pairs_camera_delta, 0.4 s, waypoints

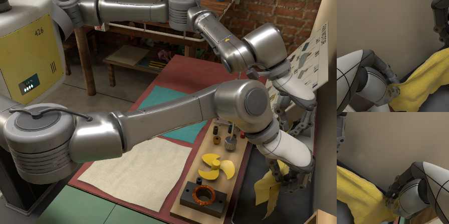R 248 145 654, 4 75 66, 94 20 -29, 0, tips 18 46 132, 25 61 135, 6 61 135, -11 56 131. L 311 43 774, -1 82 58, -87 -29 40, 0, tips 18 -46 132, 25 -61 135, 7 -63 134, -11 -58 131. Base. Camera 677, 1 -78 -63

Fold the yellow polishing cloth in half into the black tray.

R: position x=+12 y=+17 z=+4 rotation rx=-0.5 ry=+0.6 rz=-0.1 thumb thumb_x=+1 thumb_y=+14 thumb_z=-6 index index_x=-2 index_y=-12 index_z=-5 middle middle_x=+0 middle_y=-7 middle_z=-3 ring ring_x=+0 ring_y=+0 ring_z=+0 | L: position x=+13 y=+11 z=+3 rotation rx=+0.1 ry=+0.6 rz=+0.3 grip=-1 thumb thumb_x=+1 thumb_y=-14 thumb_z=-6 index index_x=-2 index_y=+11 index_z=-4 middle middle_x=+0 middle_y=+5 middle_z=-2 ring ring_x=+0 ring_y=+1 ring_z=+0
